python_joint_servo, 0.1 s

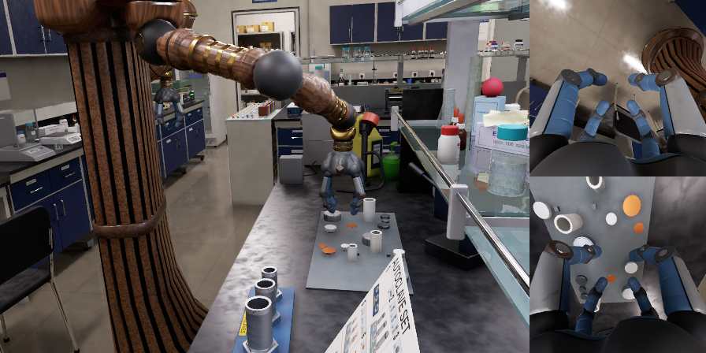R joints 51 81 -113 108 73 -71 -57, 606 -236 126, -1 0 -100, -47 88 0, 76, tips 0 -52 179, 41 0 179, 0 43 179, -43 0 179. L joints -8 -57 96 132 67 -115 108, -54 637 283, -1 0 -100, 90 -43 -1, 60, tips 0 40 179, 39 0 178, 0 -39 178, -39 0 178. Torso joints 516. Base. Camera 307 -1537 606, 4 96 -27, 100 -6 -4
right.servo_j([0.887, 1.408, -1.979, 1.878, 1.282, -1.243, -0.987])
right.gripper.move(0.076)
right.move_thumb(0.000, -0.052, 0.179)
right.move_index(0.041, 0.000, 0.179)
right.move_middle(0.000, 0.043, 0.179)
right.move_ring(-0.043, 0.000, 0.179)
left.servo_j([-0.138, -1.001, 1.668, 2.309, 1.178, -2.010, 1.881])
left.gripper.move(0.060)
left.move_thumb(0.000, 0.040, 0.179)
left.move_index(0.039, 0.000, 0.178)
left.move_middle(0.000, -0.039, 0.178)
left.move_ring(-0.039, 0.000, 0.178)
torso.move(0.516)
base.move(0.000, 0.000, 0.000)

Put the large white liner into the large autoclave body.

right.servo_j([0.794, 1.389, -1.943, 1.791, 1.299, -1.254, -0.984])
right.gripper.move(0.059)
right.move_thumb(0.000, -0.039, 0.179)
right.move_index(0.036, 0.000, 0.179)
right.move_middle(0.000, 0.038, 0.179)
right.move_ring(-0.037, 0.000, 0.179)
left.servo_j([-0.137, -1.001, 1.668, 2.309, 1.179, -2.010, 1.879])
left.gripper.move(0.059)
left.move_thumb(0.000, 0.040, 0.178)
left.move_index(0.040, 0.000, 0.179)
left.move_middle(0.000, -0.040, 0.179)
left.move_ring(-0.040, 0.000, 0.179)
